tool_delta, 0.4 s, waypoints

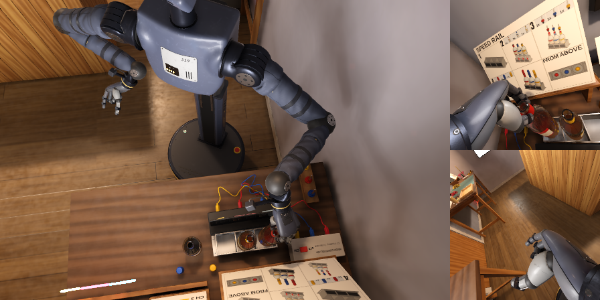R -479 1186 631, -26 57 -78, -78 35 51, 53, tips 15 0 124, 15 93 125, 6 43 74, -10 40 66, -22 39 59. L 191 1049 94, -8 99 -14, -46 9 88, 18, tips 15 -28 124, 21 -62 126, 4 -61 126, -12 -54 122, -28 -56 109. Base. Camera 1350, 2 94 35, 100 -2 0

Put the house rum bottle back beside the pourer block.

R500501500500500500499t500500500i500500500r500500500l500500500 L497500497500500499485t504472489i499520493m501509496r500500500l500500500 B500500500
